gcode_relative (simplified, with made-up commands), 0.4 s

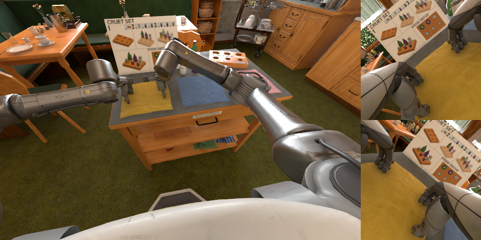R 681 -1 819, 1 0 -100, 99 14 1, 59, tips 12 12 134, 25 88 135, 6 88 135, -11 89 131. L 671 175 819, 1 0 -100, -100 3 -1, 59, tips 12 -13 134, 25 -89 136, 6 -88 135, -11 -89 131. Base. Camera 129 -12 1253, 61 -10 -79, -17 -99 0

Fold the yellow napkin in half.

T1 G91 G1 X-0.1 Y0.0 Z-0.3 A0.0 B-0.3 C0.0 S36.8
T1 M100 (thumb) 0.2 1.9 -0.1
T1 M100 (index) 0.0 -5.8 0.0
T1 M100 (middle) 0.0 -5.8 0.0
T1 M100 (ring) 0.0 -6.1 0.0
T2 G91 G1 X0.0 Y-0.5 Z-0.2 A0.0 B-0.3 C0.0 S36.4
T2 M100 (thumb) 0.1 -1.0 0.0
T2 M100 (index) 0.0 5.8 0.0
T2 M100 (middle) 0.0 5.4 0.0
T2 M100 (ring) 0.0 6.1 0.0
